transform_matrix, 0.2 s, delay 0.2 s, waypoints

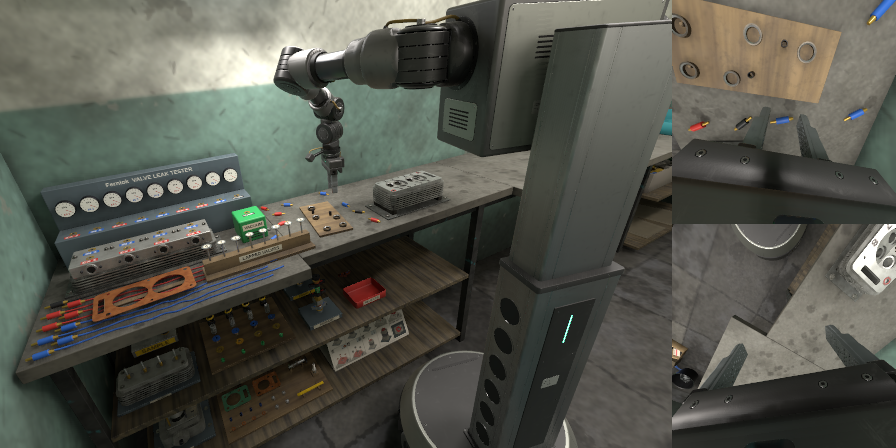R 450 -260 1103, 0 0 -100, 48 88 0, 110. L 562 345 893, 4 1 -100, 100 5 4, 38. Base. Camera -598 597 1341, 87 -19 -45, -24 -97 -6
right matrix: -0.879 0.476 -0.002 0.450 0.476 0.879 0.002 -0.260 0.003 0.001 -1.000 1.103; gripper: 0.110
left matrix: -0.055 0.998 0.039 0.562 0.998 0.055 0.006 0.345 0.004 0.040 -0.999 0.893; gripper: 0.038
base: 0.000 0.000 0.000

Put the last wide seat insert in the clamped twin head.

right matrix: -0.886 0.464 0.000 0.450 0.464 0.886 -0.002 -0.261 -0.001 -0.001 -1.000 1.103
left matrix: -0.002 1.000 0.001 0.575 1.000 0.002 0.004 0.424 0.004 0.001 -1.000 0.863; gripper: 0.039
base: 0.000 0.000 -0.001
